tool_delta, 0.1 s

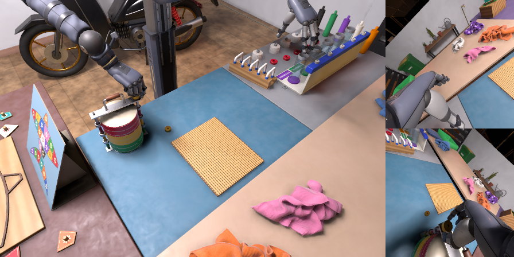R -206 589 664, 0 100 0, 96 0 -29, 20, tips 15 23 124, 16 69 125, 7 45 69, -10 42 62, -22 41 56. L 341 425 748, 0 100 0, -56 0 83, 96, tips 15 12 123, 21 -106 124, 4 -106 125, -13 -107 122, -28 -104 102. Base. Camera 818, 1 76 65, 100 -1 0

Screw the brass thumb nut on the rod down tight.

R499500500500500500492t484507500i515494500m500500499r500500499l500500500 L500500500 B500500500
